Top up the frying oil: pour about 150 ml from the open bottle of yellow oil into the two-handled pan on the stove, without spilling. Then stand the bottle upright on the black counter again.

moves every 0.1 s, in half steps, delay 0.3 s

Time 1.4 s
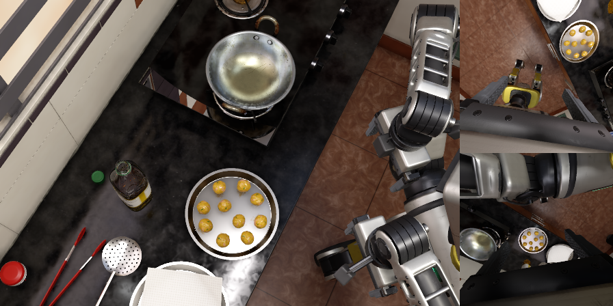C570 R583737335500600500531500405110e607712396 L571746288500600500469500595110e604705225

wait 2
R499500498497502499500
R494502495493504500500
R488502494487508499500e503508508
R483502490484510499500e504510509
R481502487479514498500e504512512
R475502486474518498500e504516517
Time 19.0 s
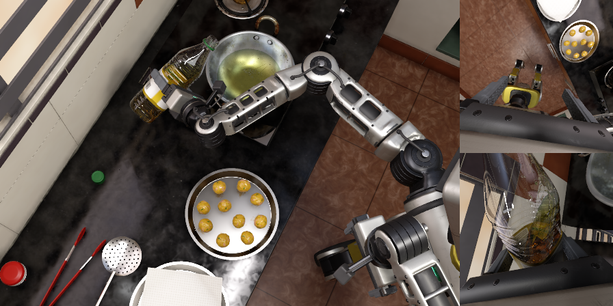C570 R469792406446533577566574514082e561766399 L571746288500600500469500595110e604705225

R473504443515472487500
R473508443515472487500
R473510443515472487500
R473514441516472489500
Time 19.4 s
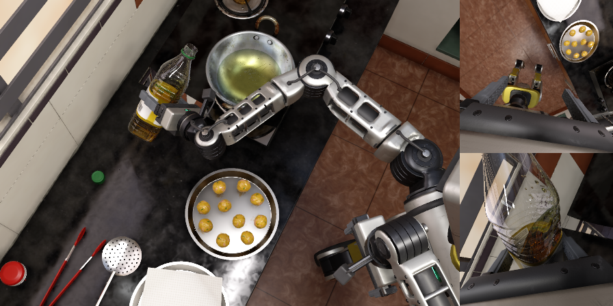C570 R462793392434533567569561539082e558766396 L571746288500600500469500595110e604705225

R473516441518470490500
R473520441518470490500
R476522444517472493500e487498485
R476528444517470493500
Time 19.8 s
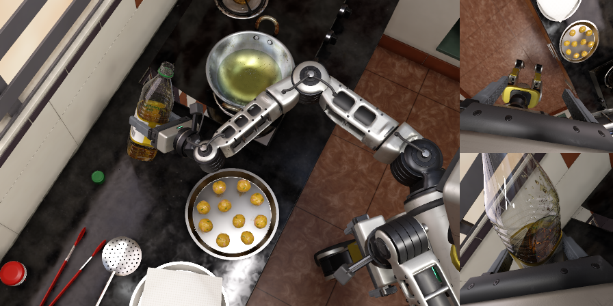C570 R456797381424531557564549559082e555767393 L571746288500600500469500595110e604705225

R475526447518470495500
R478532447518472495500
R479534449519470496500
R481538452519470496500
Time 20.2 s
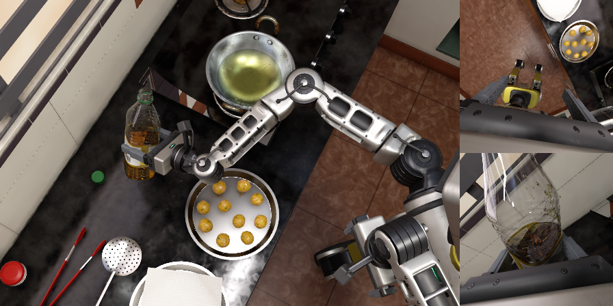C570 R450803369414529543551535578082e551768389 L571746288500600500469500595110e604706225

R484540455520472498500
R484542460522472500500
R485542464519472499500
R489544471517474500500
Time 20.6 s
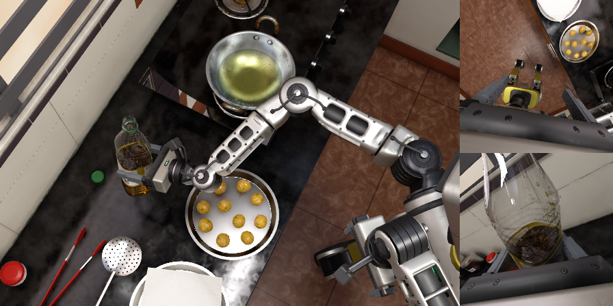C570 R445814357407525525530519594082e549771385 L571746288500600500469500595110e604706225

R493540476516478501500
R496536483513482501500
R498530490511486502500
R498524494509490503500
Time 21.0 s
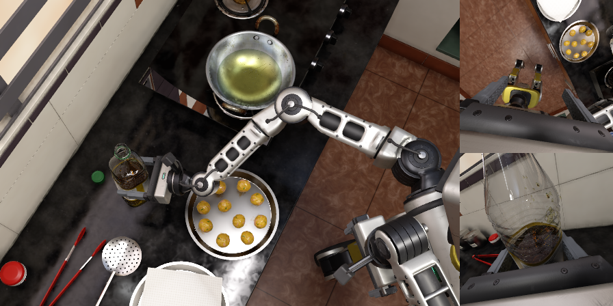C570 R442824350403523510512506599082e547776382 L571746288500600500469500595110e604706225

R499520496507492503500
R501516497
R501512497500498500500
R502504499
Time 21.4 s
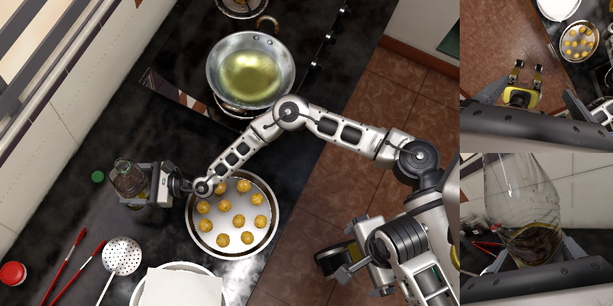C570 R442830349402521504504500600082e547780380 L571746288500600500469500595110e604706225

hold
hold
hold
R501500502502500499528
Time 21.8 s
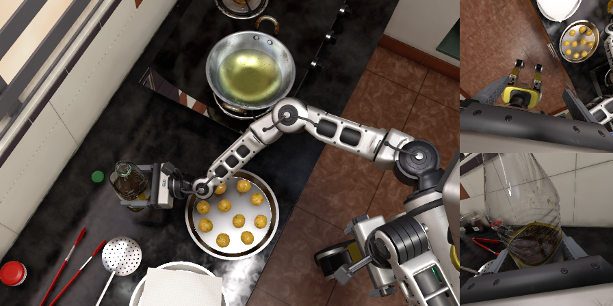C570 R442831348402521503503500600082e547781379 L571746288500600500469500595110e604706225

hold
hold
hold
R507500500
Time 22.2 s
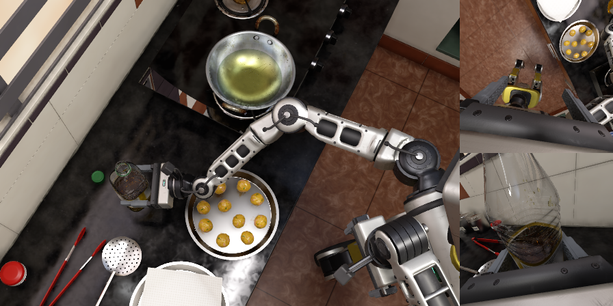C570 R442831349402521503503500600109e547781379 L571746288500600500469499595110e604706225

R520496498
R539490497
R559484498e521476541
R572476499
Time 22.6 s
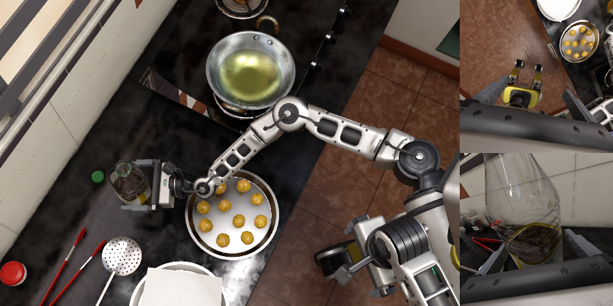C570 R444831348402522503503500600110e548780381 L571746288500600500469500595110e604706225

R581468497
R583462496
R581458497
R574456497
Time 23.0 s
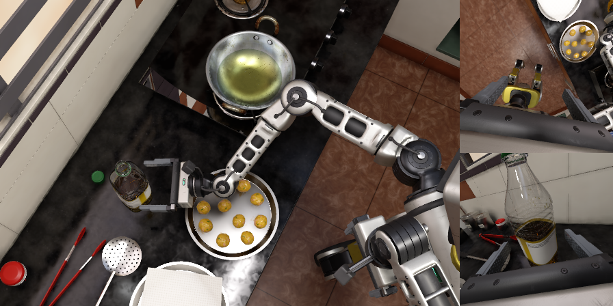C570 R459825348402522503503500600110e554775391 L571746288500600500469500595110e604705225

R565458496
R551464496
R534474500
R520486501
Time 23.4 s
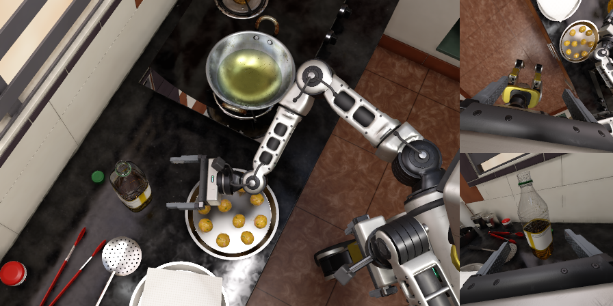C570 R478815347402522503503500600110e563772401 L571746288500600500469499595110e604706225

hold
hold
hold
hold
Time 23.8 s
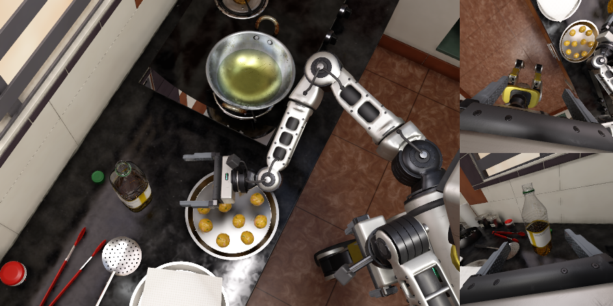C570 R481813347402522503503500600110e566771404 L571746288500600500469499595110e604705225

hold
hold
hold
hold
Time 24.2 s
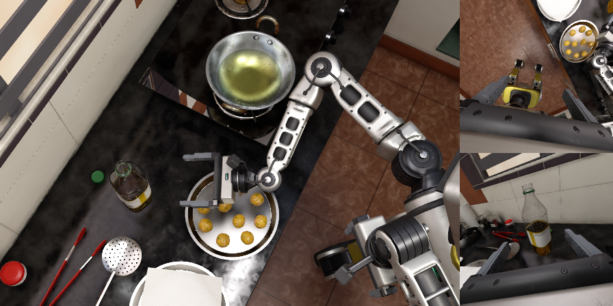C570 R481813347402522503503500600110e566771403 L571746288500600500469500595110e604705225

hold
hold
hold
hold
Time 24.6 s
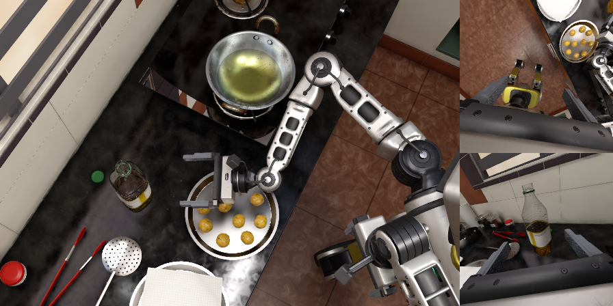C570 R481813347402522503503500600110e566771403 L571746288500600500469500595110e604705225

hold
hold
hold
hold
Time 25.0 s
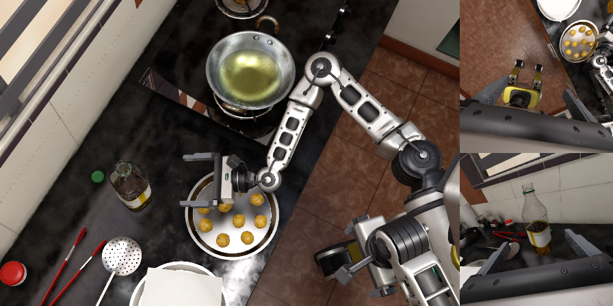C570 R481813347402522503503500600110e566771403 L571746288500600500469500595110e604705225

hold
hold
hold
hold
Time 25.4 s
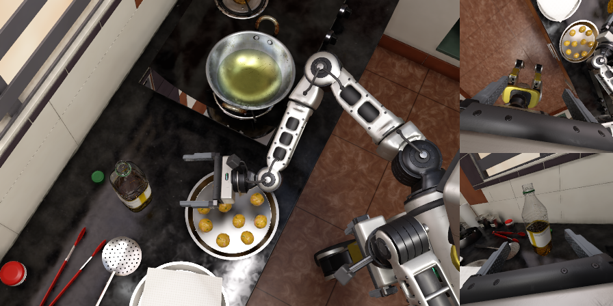C570 R481813347402522503503500600110e566771403 L571746288500600500469500595110e604705225

hold
hold
hold
hold
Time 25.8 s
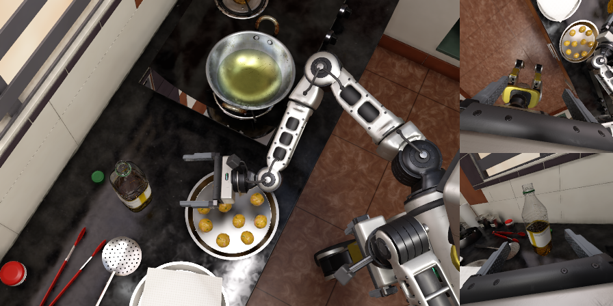C570 R481813347402522503503500600110e566771403 L571746288500600500469500595110e604705225

done
